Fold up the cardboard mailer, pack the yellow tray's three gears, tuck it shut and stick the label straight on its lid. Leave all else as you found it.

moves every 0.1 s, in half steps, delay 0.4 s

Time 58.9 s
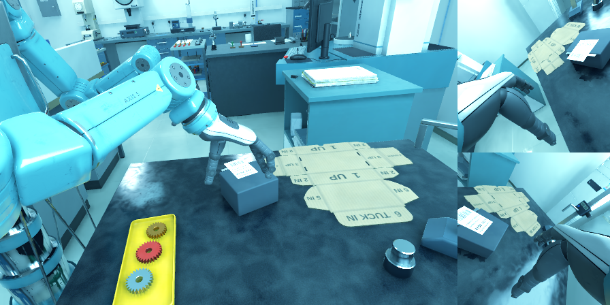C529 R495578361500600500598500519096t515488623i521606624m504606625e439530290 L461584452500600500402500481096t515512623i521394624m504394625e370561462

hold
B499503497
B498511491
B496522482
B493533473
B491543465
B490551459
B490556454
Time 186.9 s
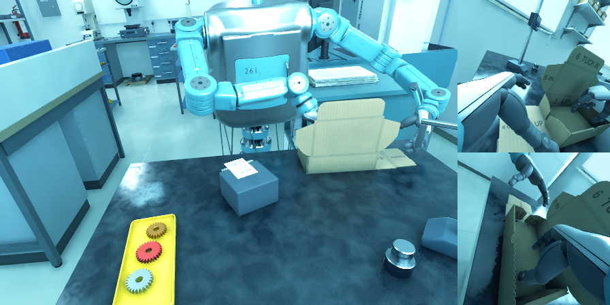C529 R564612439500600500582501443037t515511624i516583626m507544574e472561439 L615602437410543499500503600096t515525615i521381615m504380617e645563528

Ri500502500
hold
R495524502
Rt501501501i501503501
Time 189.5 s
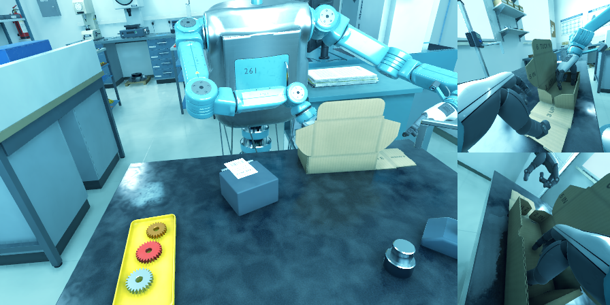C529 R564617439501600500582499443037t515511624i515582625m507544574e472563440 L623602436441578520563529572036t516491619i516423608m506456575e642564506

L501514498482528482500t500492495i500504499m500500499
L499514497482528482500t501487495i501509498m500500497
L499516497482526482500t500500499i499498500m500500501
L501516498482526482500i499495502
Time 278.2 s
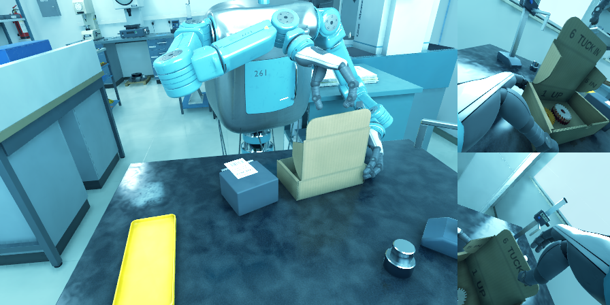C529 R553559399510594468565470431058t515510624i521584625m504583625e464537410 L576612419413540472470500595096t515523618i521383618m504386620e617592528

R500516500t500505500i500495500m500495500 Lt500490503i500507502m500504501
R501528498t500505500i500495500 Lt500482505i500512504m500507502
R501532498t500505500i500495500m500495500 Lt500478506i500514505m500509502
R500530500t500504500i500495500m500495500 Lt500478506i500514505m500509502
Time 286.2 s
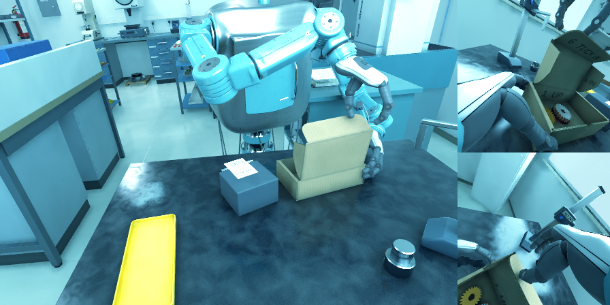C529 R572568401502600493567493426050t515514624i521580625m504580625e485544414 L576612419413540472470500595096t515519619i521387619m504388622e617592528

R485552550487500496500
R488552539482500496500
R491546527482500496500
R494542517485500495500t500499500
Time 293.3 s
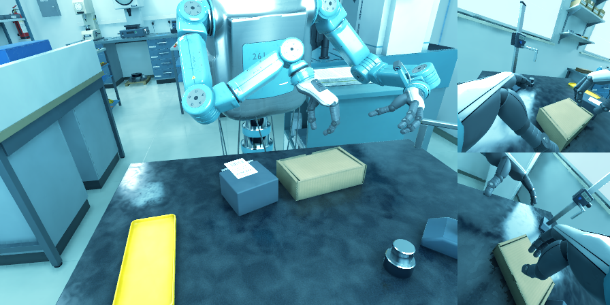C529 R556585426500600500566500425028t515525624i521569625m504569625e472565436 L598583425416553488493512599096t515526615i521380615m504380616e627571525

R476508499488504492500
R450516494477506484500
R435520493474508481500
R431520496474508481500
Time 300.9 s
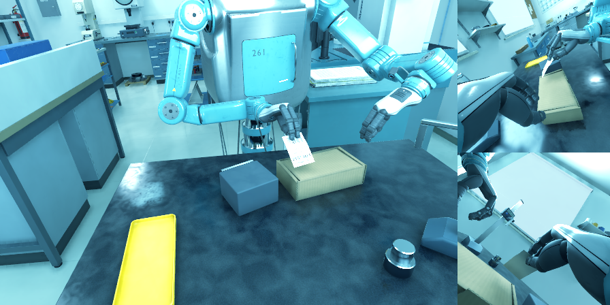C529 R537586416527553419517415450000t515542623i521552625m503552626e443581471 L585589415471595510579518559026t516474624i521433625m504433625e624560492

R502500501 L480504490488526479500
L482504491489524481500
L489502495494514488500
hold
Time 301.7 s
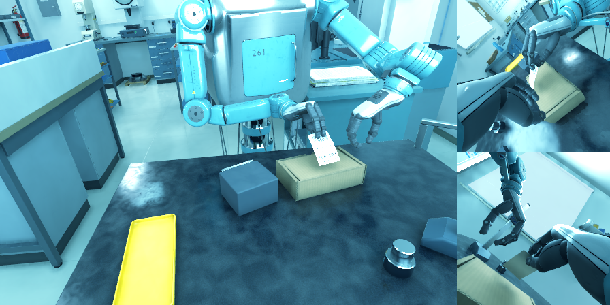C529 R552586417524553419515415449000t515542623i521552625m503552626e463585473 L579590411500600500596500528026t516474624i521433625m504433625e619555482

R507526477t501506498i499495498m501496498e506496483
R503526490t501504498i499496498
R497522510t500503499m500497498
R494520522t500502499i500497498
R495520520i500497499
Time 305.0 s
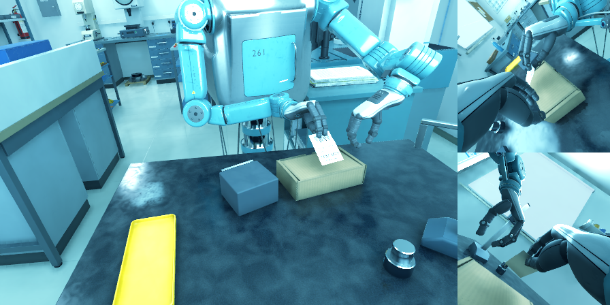C529 R552586416524553419515415449000t515540624i521553624m504551626e463585472 L579591411500600500596500528026t516474624i521433625m504433625e619555482

hold
R508516484500494500500
R511530472500490500500
R505530485
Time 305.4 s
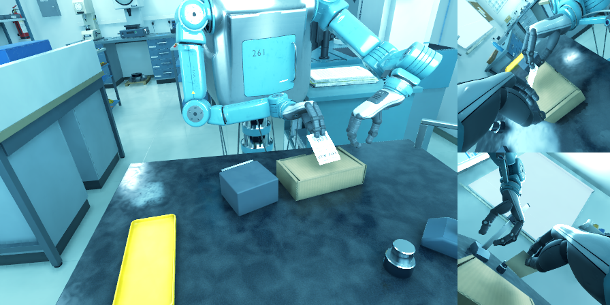C529 R551586417524553419515415449000t515540624i521553624m504551626e462585473 L579591411500600500596500528026t516474624i521433625m504433625e619555482

R498524508
R494520522
R493520519
R495520515
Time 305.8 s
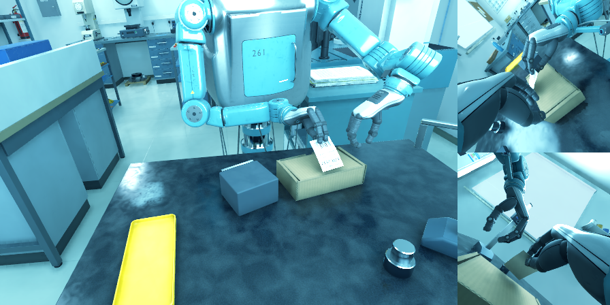C529 R553590414527553420517415450000t515540624i521553624m504551626e462584471 L579591411500600500596500528026t516474624i521433625m504433625e619555482

R495520515
R496520513
R497520512
R497518510
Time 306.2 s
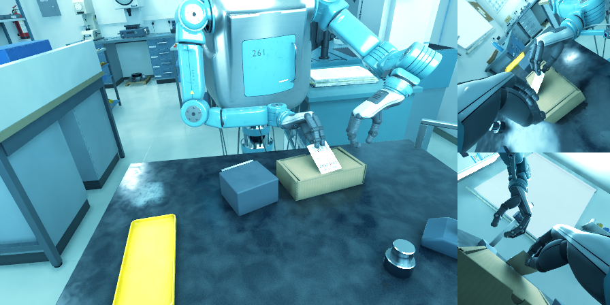C529 R552594417527553420517415450000t515540624i521553624m504551626e461585473 L579591411500600500596500528026t516474624i521433625m504433625e619555482

R497518507
R498512504
hold
hold
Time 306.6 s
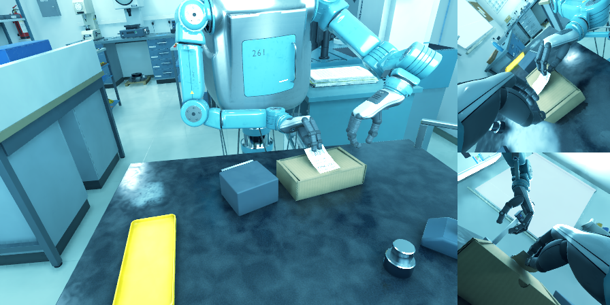C529 R551599420528553420517415450000t515540624i521553624m504551626e460585475 L579591411500600500596500528026t516474624i521433625m504433625e619555482

hold
L462508491
L425518480
L410520474
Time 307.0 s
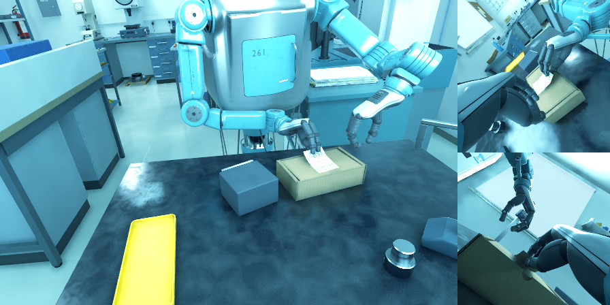C529 R551601421528553420517415450000t515540624i521553624m504551626e460585475 L579591411500600500596500528026t516474624i521433625m504433625e619555482

L414520476
L429526481
L446532487
L470534492
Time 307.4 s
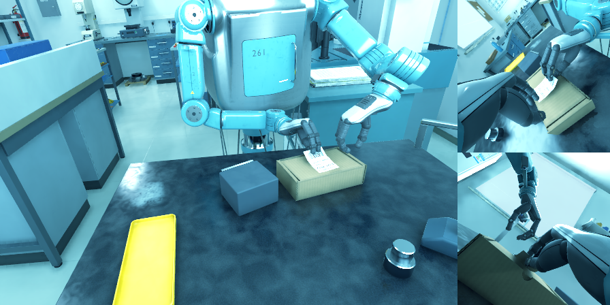C529 R551601421527553420517415450000t515540624i521553624m504551626e460585475 L571592409500600500596500528026t516474624i521433625m504433625e615556480

L490534497
L500528500
L500520500
L500512500
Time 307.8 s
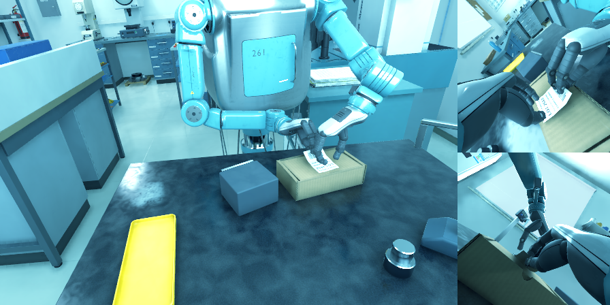C529 R551601421527553420517415450000t515540624i521553624m504551626e460585475 L555599405500600501596500528026t516474624i521433625m504433625e605557475

Lt499499500
hold
Lt499497500i500501500
Ri500499500m500499499 Lt499493499i500504500m500502500
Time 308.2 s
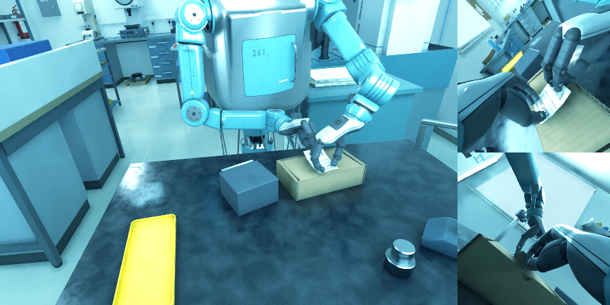C529 R551601421528553420517415450000t515540624i521553624m504552626e460585475 L555603405500600500596500528026t516474624i521433625m504433625e602558475

Rt500501500i500499500m500499500 Lt500491498i500505499m500503499
Rt500499500i500501500m500501500e498498490 L500510500
R499498497t500498500i500502500 L497510507t499494499m500501500
Rt500498500i500503500m500502500 L492510516t499502501i500496501m500498501
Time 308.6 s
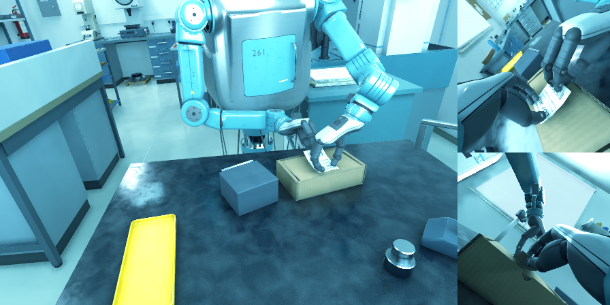C529 R551601421528553420517415450000t515540624i521553624m504552626e460585475 L555603405500600500596500528026t516474624i521433625m504433625e602558475

R501496498t500497500i500503500m500503500 L493510523t499504501
R501496498t500494500i500506500m500508500 L494510526
Rt500490500i500508501m500511500 L495510524t502503501
R501498498t500490500 L496510522t503503501i500498501
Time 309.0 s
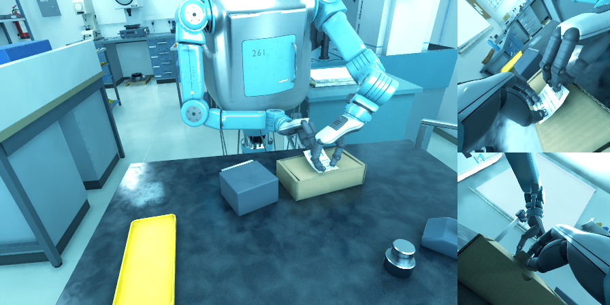C529 R551600421528553420517415450000t515539624i521554625m504552626e460585474 L555603405500600500596500528019t514470623i521438624m504435624e603559475

R501496498t500492500m500505500 L498510519
Rt499496499 Li500498500
R499498502 L501510507t505502501
R498500508t499501499
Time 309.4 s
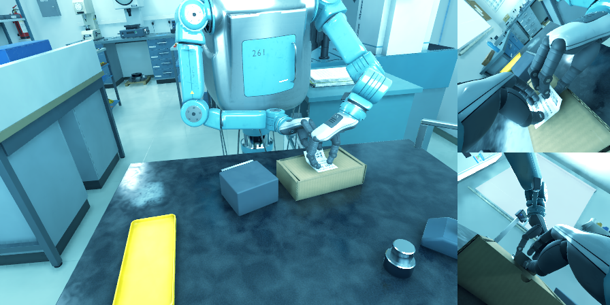C529 R551600420527553420517415450015t515531625i521561625m504561626e460585474 L553603409500600499596501528024t513473624i521435625m504433625e604561478

R496500513t499503499 Lt505502500
R494500517t500504500 Li500501500
R496500518t500505500 L504510502500500500500
R494500522t501506500 L504510502
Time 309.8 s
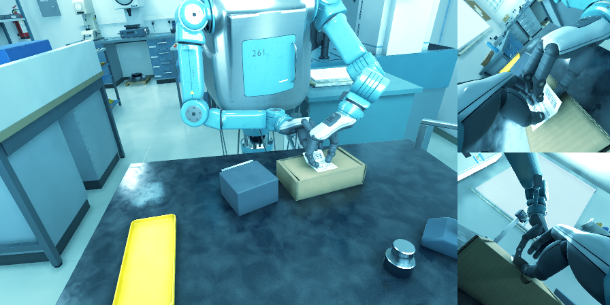C529 R551600420527553420517415450025t515524624i521563625m504564626e460585474 L553603411500600499596500528025t513474624i521432625m504433625e605562479

R494498526t501506499 Lt498501501
R493498528t501506499 Lt496501501m500499501
R494500526 Lt495501501
R493500523 Lt494501501m500498501
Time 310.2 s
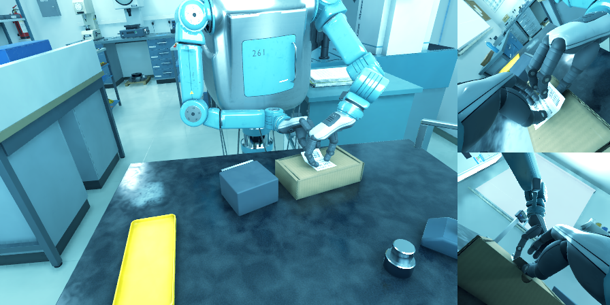C529 R550600423527553420517415450023t514525625i521563625m504564626e459585475 L552603411500600500596500528025t519474624i521433625m504434625e605562480

R495502511t499500500 Lt493502500
Lt493502500
R501502498 Lt493502500
Lt493502500
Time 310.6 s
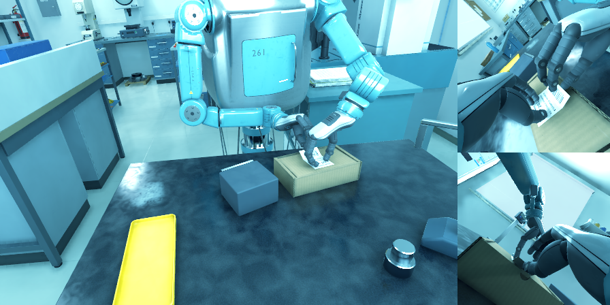C529 R549600429528553420517415450018t516531624i521563625m504564626e458585478 L552603412500600500596500528024t519473625i521433625m504434625e605562480

Lm499498501
hold
hold
R501502498 Lt496501500
hold
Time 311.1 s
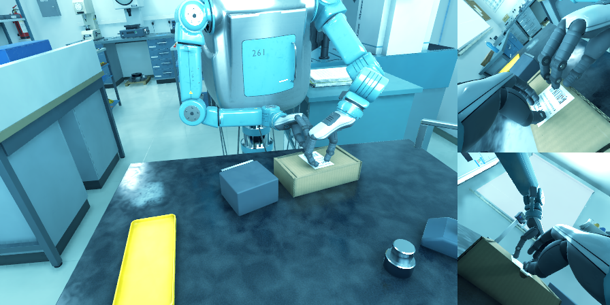C529 R548600430528553420517415450018t515531624i521563625m504564626e458586479 L552603412500600500596500528025t515474625i521433625m504433625e605562480

Lt497501500
Lt498501500m500498501
hold
R492498498505494503500 Lt499500500
R476492499514482507500
R461488492519476511500 Lt500501500m500498501
R451490477521474512500 Lt501500500
R448492461521472512500
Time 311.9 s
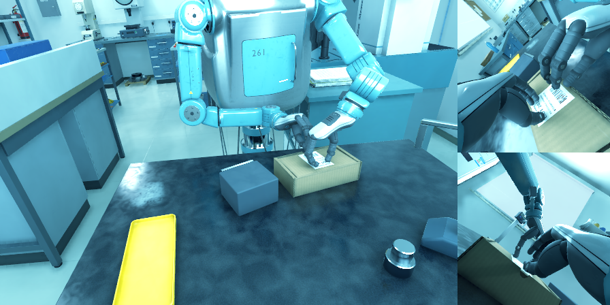C529 R548600430528553420518415450018t515531624i521563625m504564626e458586479 L552603412500600499596500528026t513474624i521433625m504433625e605562480

R448492455522472510500e411444435
R453494459518476509500e428442438 Lt501500500
R461504466514482507500 Lt502499500
R472516471509490504500 L501510507
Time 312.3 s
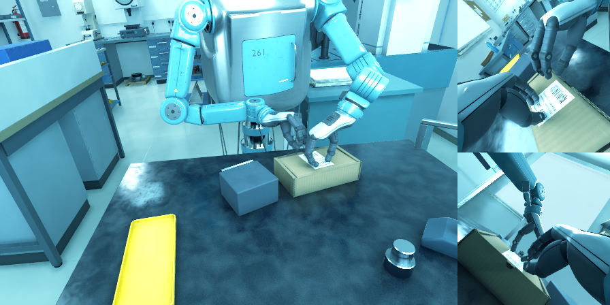C529 R540598427536566434533425443018t515531624i521563625m504564626e443582474 L552603412500600499596500528026t513474624i521433625m504433625e605562480

R482526478505496503500 L497508521502498501500
R491524487 L491508531502496501500
R495512496 L492508534t502500501m501498501
R498506499t500498501 L492508534t502500501
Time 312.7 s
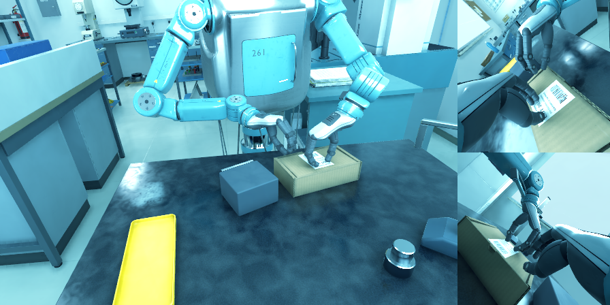C529 R531598420541576449547435441018t515531624i521563625m504564626e427570462 L553603411500600499596500528026t514474624i521433625m504433625e605562480

L491508531
Rt500495502 L491508533
Rt500495501 L492508534t503501500m500499500
Rt500494501 L493508528
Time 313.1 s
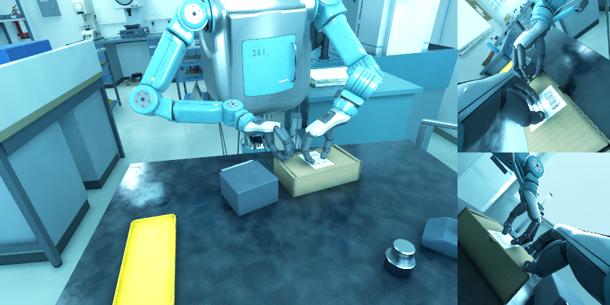C529 R529602418541577451548436440016t515533623i521563625m504564626e425568461 L551603417499600499595501530025t514473624i521433625m504432626e607565483

Rt500493501 L497506516
L501506507
Rt499492502
R500500500 L500500500500500500500m499500500
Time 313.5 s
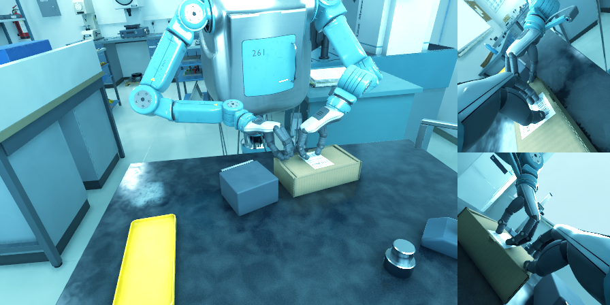C529 R529602418541577451548436440016t515533624i521563625m504564626e425568461 L549603423500600499596501530025t515473625i521433625m505432626e609567488

Rt499492502 Lm500501500
Rt499492501
Lt499501500m500501500
Rt499492501
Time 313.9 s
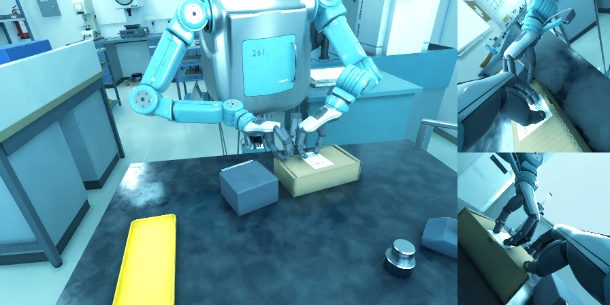C529 R529602418541577451548436440016t516532624i521563625m504564626e425568461 L549604424500600499596501530025t516473624i521433625m504431625e609568489

R500506500 Lt499503500i500498500m500499500
R498510499 L503504499t499503500
R499512497 L503508499503500499500t499502500
R499512497499500502500 L501508503t499501500
L501508507
Rt498491502 L511508510t499501500
L522508506
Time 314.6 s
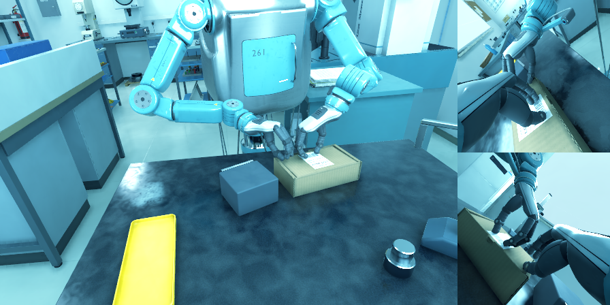C529 R529601418541576450548436440018t515531624i521563625m504564626e425568461 L549604424500600499596501530027t516475624i521432625m504432625e609568489

Rt498490502 L530508499
L532506489
Rt498489502 L528506474
Rt498488502 L521506461m499500501
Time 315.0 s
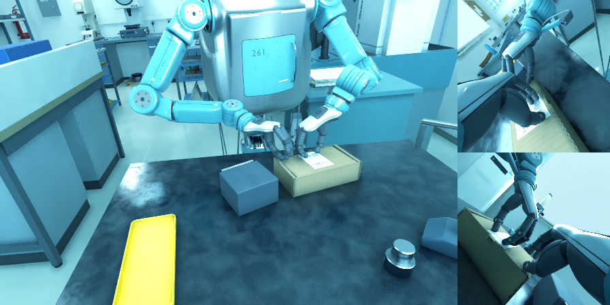C529 R529602418541576450548436441017t516532624i521563625m504564626e425568461 L550604426500600500596500530028t515474624i521431625m504431625e609568489

L517506455
R500512496 L516506452
Rt497487501 L516506452m500498501
L517506455t499500500m500497501
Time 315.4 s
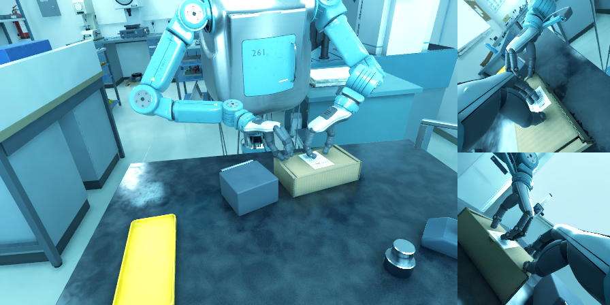C529 R529601418541576450548435441017t516532624i521563625m504564626e425568461 L555604422500600500596501529028t515475624i521431625m505432625e612566489

L512506470
Rt497487502 Lm500496501
Rt497487502
Rt497486502 Lm499497502
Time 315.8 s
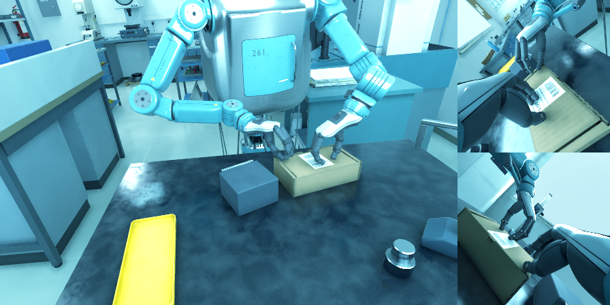C529 R529601418541576450548435441017t516532624i521563625m504564626e425568461 L557603414499600500596500529028t516475624i521432625m504433625e609563483

R499508497t497482502i500504500m500503500 L502504496t499504501i500496501m499493502
R499494497t497475501i500510500m500509500 L502490496t499511500i501489500m499486501
R499476497t497467500i500514500m500514500 L501472498t499516500i500484500m500480501
R498458499t498466498i500514500m500513500 L498452499t500513499i500486499m500484499
R496448498t499474497 L504442502i500493500m501494499
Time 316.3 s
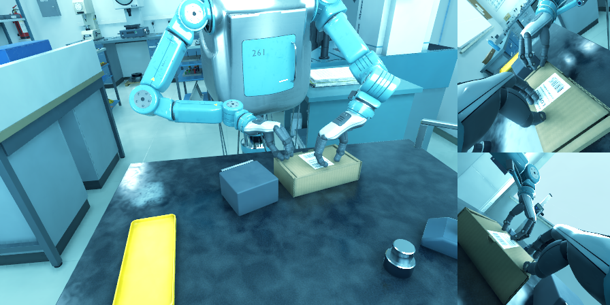C529 R529601418541576450548435441018t515531624i521563625m504564626e425568461 L559603411500600500596500529028t515475624i521431625m504432625e608561480

R483444485500496500500t500487497 L530436506t501503500i500498500m500501499
R466448468498492499500t501510501e455442469 L557436514
R454462458497484496500t502518502 L574444527m500502500
R447476452496476494500t501518502 L579450538
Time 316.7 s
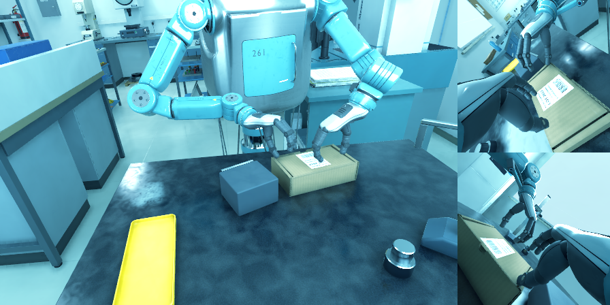C529 R528595417541577450548436441064t513499624i521578626m504578626e424567460 L559596410500600500596500530060t514490624i521415625m504412626e609560479

R445482449495472493500 L581454544
R447484452495472493500t500505500 L576458541
R460490463497478496500 L548476525
R472494475499484497500 L516492508
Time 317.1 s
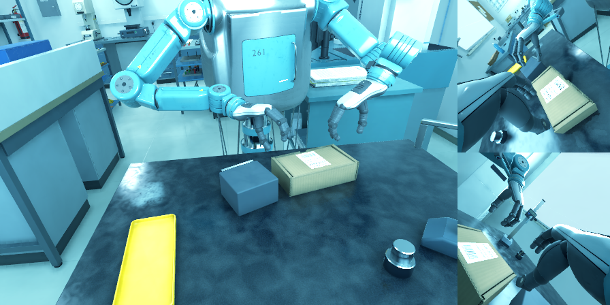C529 R521585410546575453552434446060t514505624i521581625m504580626e416556455 L571583414500600500595500530062t515492624i521415625m504415625e617555481

R479494479497488496500e494510522
R488492483497486496500
R484494483498490499500 L500502500
R477502487
